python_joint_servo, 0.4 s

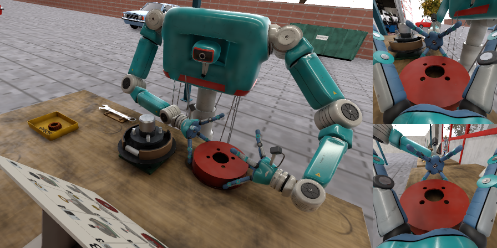R joints 25 15 -67 95 32 -2 131, 333 145 92, 30 95 -6, 66 -25 -71, 126, tips 0 -104 101, 104 0 100, 0 104 100, -104 0 101. L joints 28 50 -48 68 -31 90 -159, 363 246 91, -31 -95 -5, -67 19 71, 126, tips 0 105 99, 103 0 101, 0 -103 101, -102 0 102. Torso joints 492. Base. Camera 872 271 488, -78 -33 -53, -44 89 9
right.servo_j([0.433, 0.268, -1.170, 1.663, 0.550, -0.042, 2.292])
right.gripper.move(0.126)
right.move_thumb(0.000, -0.104, 0.101)
right.move_index(0.104, 0.000, 0.100)
right.move_middle(0.000, 0.104, 0.100)
right.move_ring(-0.104, 0.000, 0.101)
left.servo_j([0.490, 0.881, -0.832, 1.188, -0.535, 1.575, -2.779])
left.gripper.move(0.126)
left.move_thumb(0.000, 0.105, 0.099)
left.move_index(0.103, 0.000, 0.101)
left.move_middle(0.000, -0.103, 0.101)
left.move_ring(-0.102, 0.000, 0.102)
torso.move(0.492)
base.move(0.000, 0.000, 0.000)

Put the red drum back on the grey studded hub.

right.servo_j([0.462, 0.199, -1.169, 1.586, 0.556, -0.041, 2.287])
right.move_thumb(0.000, -0.105, 0.099)
right.move_index(0.105, 0.000, 0.099)
right.move_middle(0.000, 0.105, 0.099)
right.move_ring(-0.105, 0.000, 0.099)
left.servo_j([0.486, 0.886, -0.866, 1.270, -0.524, 1.493, -2.770])
left.move_thumb(0.000, 0.105, 0.100)
left.move_index(0.105, 0.000, 0.098)
left.move_middle(0.000, -0.105, 0.099)
left.move_ring(-0.105, 0.000, 0.098)
